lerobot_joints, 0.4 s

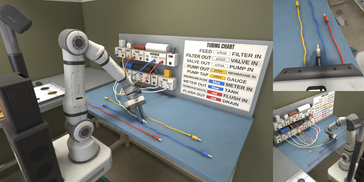R joints 6 1 138 -47 55 128, 350 -161 16, -10 -59 -80, -98 18 -1, 14. Torso joints 281. Camera -255 -664 531, 68 61 -40, 66 -75 -2
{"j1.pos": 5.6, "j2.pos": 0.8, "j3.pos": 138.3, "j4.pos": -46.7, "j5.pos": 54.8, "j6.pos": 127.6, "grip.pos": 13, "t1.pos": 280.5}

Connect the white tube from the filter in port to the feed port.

{"j1.pos": 4.9, "j2.pos": -0.6, "j3.pos": 137.8, "j4.pos": -45.8, "j5.pos": 56.0, "j6.pos": 126.0, "grip.pos": 0, "t1.pos": 280.5}
